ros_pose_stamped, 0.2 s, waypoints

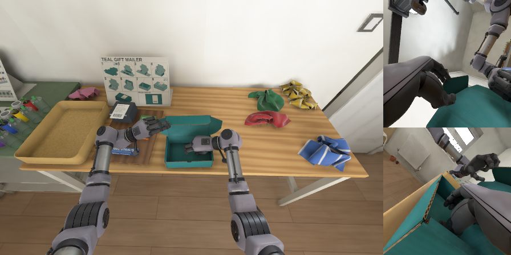R 608 -4 847, 17 42 -89, -3 91 42, 39, tips 16 23 123, 23 76 125, 5 77 126, -11 40 66, -27 37 60. L 643 112 1018, 48 -87 -13, 45 37 -82, 37, tips 15 -22 124, 23 -72 124, 5 -76 125, -11 -41 64, -27 -38 58. Base. Head 0 52. Camera 236 0 1529, 62 0 -79, 0 -100 0
right_pose: {position: {x: 0.6078, y: -0.0044, z: 0.8472}, orientation: {x: 0.004, y: 0.973, z: 0.215, w: 0.087}}
right_gripper: {position: 0.0391}
right_thumb: {thumb_x: 0.0164, thumb_y: 0.0228, thumb_z: 0.1232}
right_index: {index_x: 0.0232, index_y: 0.0763, index_z: 0.1250}
right_middle: {middle_x: 0.0050, middle_y: 0.0774, middle_z: 0.1256}
right_ring: {ring_x: -0.0113, ring_y: 0.0399, ring_z: 0.0659}
right_little: {little_x: -0.0270, little_y: 0.0374, little_z: 0.0595}
left_pose: {position: {x: 0.6430, y: 0.1125, z: 1.0181}, orientation: {x: 0.038, y: 0.750, z: -0.561, w: 0.347}}
left_gripper: {position: 0.0374}
left_thumb: {thumb_x: 0.0154, thumb_y: -0.0217, thumb_z: 0.1235}
left_index: {index_x: 0.0228, index_y: -0.0724, index_z: 0.1245}
left_middle: {middle_x: 0.0050, middle_y: -0.0758, middle_z: 0.1248}
left_ring: {ring_x: -0.0114, ring_y: -0.0405, ring_z: 0.0636}
left_little: {little_x: -0.0272, little_y: -0.0381, little_z: 0.0579}
base: {forward: 0.0000, left: 0.0000, turn_left: 0.000}
head: {pan: -0.001, tilt: 0.907}

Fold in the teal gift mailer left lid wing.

right_pose: {position: {x: 0.6031, y: -0.0038, z: 0.8361}, orientation: {x: 0.006, y: 0.973, z: 0.218, w: 0.082}}
right_gripper: {position: 0.0592}
right_thumb: {thumb_x: 0.0175, thumb_y: 0.0022, thumb_z: 0.1248}
right_index: {index_x: 0.0228, index_y: 0.0765, index_z: 0.1250}
right_middle: {middle_x: 0.0050, middle_y: 0.0773, middle_z: 0.1257}
right_ring: {ring_x: -0.0117, ring_y: 0.0404, ring_z: 0.0656}
right_little: {little_x: -0.0275, little_y: 0.0381, little_z: 0.0590}
left_pose: {position: {x: 0.6359, y: 0.1490, z: 1.0297}, orientation: {x: 0.021, y: 0.763, z: -0.565, w: 0.313}}
left_gripper: {position: 0.0458}
left_thumb: {thumb_x: 0.0152, thumb_y: -0.0165, thumb_z: 0.1249}
left_index: {index_x: 0.0229, index_y: -0.0773, index_z: 0.1254}
left_middle: {middle_x: 0.0050, middle_y: -0.0773, middle_z: 0.1249}
left_ring: {ring_x: -0.0114, ring_y: -0.0405, ring_z: 0.0664}
left_little: {little_x: -0.0271, little_y: -0.0380, little_z: 0.0600}
base: {forward: -0.0001, left: -0.0001, turn_left: 0.000}
